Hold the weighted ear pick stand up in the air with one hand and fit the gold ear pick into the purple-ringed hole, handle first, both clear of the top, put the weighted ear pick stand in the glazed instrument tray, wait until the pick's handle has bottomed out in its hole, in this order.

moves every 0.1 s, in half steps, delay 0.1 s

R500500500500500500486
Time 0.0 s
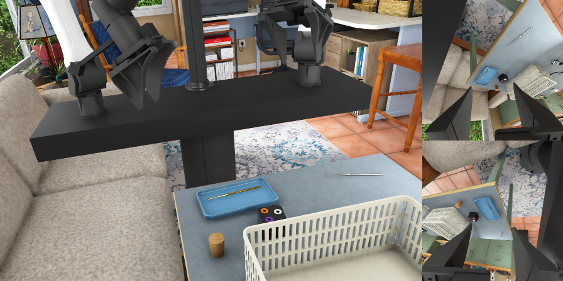C528 R461557397543588479521513597075 L543550424482590461582491443075

R514506496500494500500 L493504483502508502500
R535514490502488498480 L482512454505520505500
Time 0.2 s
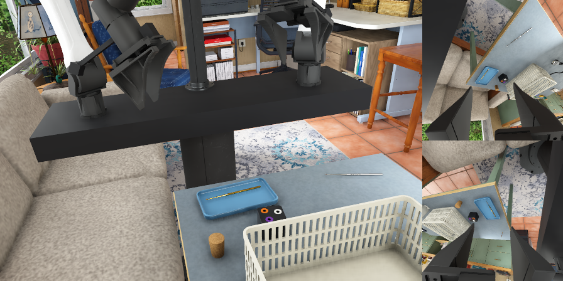C528 R461557397543588479521513597061 L543550424482590461582491443075

R556526483504480497500 L471518420504534510500
R575532476506474497486 L462522393503544516500
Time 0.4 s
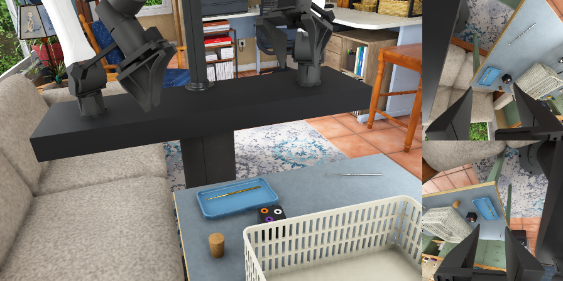C528 R464559396543588482517512598046 L541552420478592466577495436075

R585534472503472495500 L462528378499546518500
R587536474503472495486 L464532376497544521500
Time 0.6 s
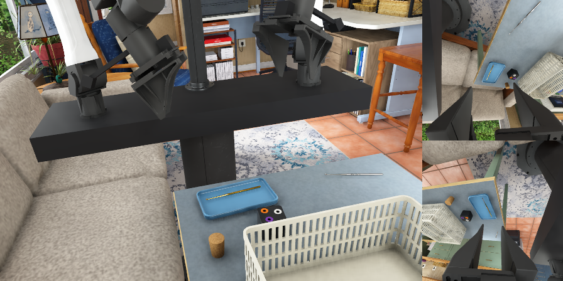C528 R471563394544589488509509599032 L537555410469591472566500425075

R583542476503474495500 L466540378495542521500
R582546479505476495500 L466546378493538521500
